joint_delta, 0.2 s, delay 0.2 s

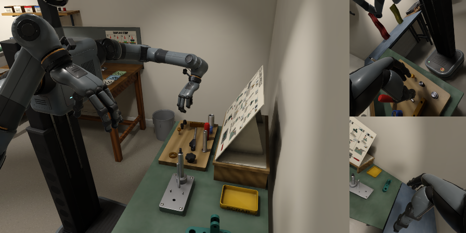R joints 29 61 16 133 69 -115 40, 466 -317 450, 0 0 -100, 100 0 0, 96, tips 17 -13 122, 29 106 123, 6 107 125, -18 107 121. L joints 8 73 -10 106 109 -88 -83, 435 353 142, 1 1 -100, 24 97 1, 34, tips 17 -22 123, 26 -72 124, 6 -72 124, -13 -40 67. Torso joints 708. Base. Camera 866 -736 742, -36 80 -48, 92 39 -4

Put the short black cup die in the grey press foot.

R499500501501500500500500t500500500 L527468419411469444308501t500500500i500500500m500500500r500500500 B500500500
